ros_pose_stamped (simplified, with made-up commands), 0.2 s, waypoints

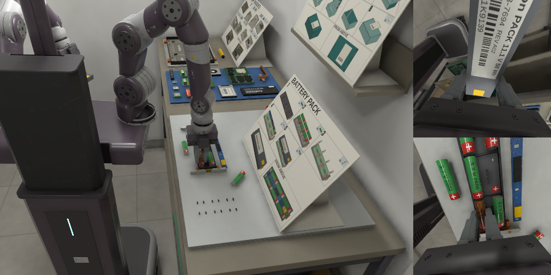R -6 -394 37, 0 0 -100, 14 -99 0, 17. L 472 132 87, -15 -31 -94, 90 -43 0, 59. Base. Camera -861 -362 781, 79 -4 -61, -3 -100 4
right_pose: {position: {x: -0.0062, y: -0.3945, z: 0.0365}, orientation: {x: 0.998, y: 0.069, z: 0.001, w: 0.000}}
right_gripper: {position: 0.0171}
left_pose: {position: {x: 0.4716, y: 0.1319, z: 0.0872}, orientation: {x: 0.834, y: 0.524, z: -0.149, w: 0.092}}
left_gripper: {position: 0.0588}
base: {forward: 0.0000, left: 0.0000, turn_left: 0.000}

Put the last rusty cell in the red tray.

right_pose: {position: {x: -0.0030, y: -0.3963, z: 0.0577}, orientation: {x: 0.998, y: 0.069, z: 0.008, w: 0.005}}
right_gripper: {position: 0.0120}
left_pose: {position: {x: 0.4716, y: 0.1317, z: 0.0874}, orientation: {x: 0.834, y: 0.524, z: -0.148, w: 0.092}}
left_gripper: {position: 0.0488}
base: {forward: 0.0001, left: 0.0000, turn_left: 0.000}
